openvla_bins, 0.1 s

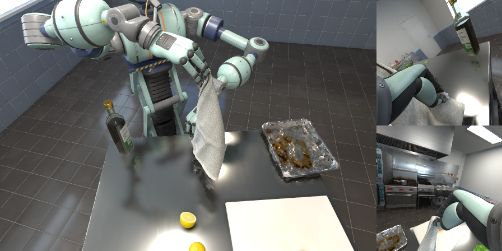R 38 -132 573, 60 51 62, 57 28 -77, 0, tips 16 39 125, 22 50 126, 6 48 126, -12 47 122. L 16 30 987, -6 77 63, 68 -43 60, 0, tips 16 -34 125, 22 -49 125, 8 -50 126, -13 -48 121. Camera 842, -5 -69 -72

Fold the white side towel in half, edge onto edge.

128 128 128 128 128 128 1 128 128 128 128 128 128 128 128 128 128 128 128 128 128 128 128 128 128 0 128 128 128 128 128 128 128 128 128 128 128 128
